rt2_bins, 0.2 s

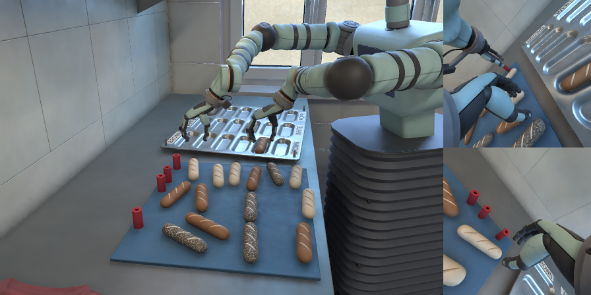R 665 -30 858, 0 0 -100, 97 -24 0, 40, tips 13 13 105, 18 66 106, 3 66 105. L 469 12 858, 0 -1 -100, -98 22 0, 40, tips 13 -13 105, 18 -66 106, 3 -66 106. Base. Camera 784 1030 1270, -17 -91 -39, -98 19 -1

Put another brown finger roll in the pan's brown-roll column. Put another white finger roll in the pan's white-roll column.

0 128 128 128 128 128 128 126 128 128 128 128 128 128 128 128 128 128 128 128 128 128 128 125 128 128 128 128 128 128 128 128 128 133 155 132
